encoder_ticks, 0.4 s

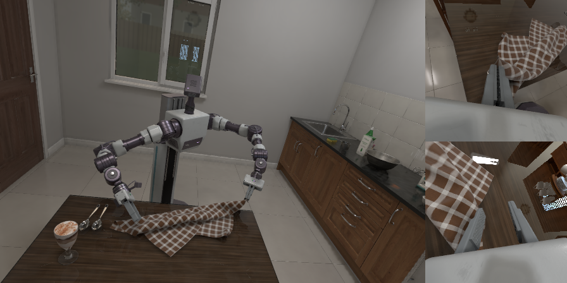R joints -44 58 65 101 -57 2 15, 414 -612 91, 84 5 -54, 46 -61 65, 48. L joints 96 16 -110 74 -17 19 -91, 658 -108 111, 22 -78 -58, -96 -27 0, 2. Torso joints 580. Camera 1066 -1095 832, -54 75 -38, 76 63 18
1552,2709,2792,3198,1401,2070,2222,48,3135,2232,794,2887,1850,2266,1015,2,580

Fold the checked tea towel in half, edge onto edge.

1705,2795,2471,3161,1670,2018,1994,48,3135,2229,794,2883,1850,2267,1015,0,580
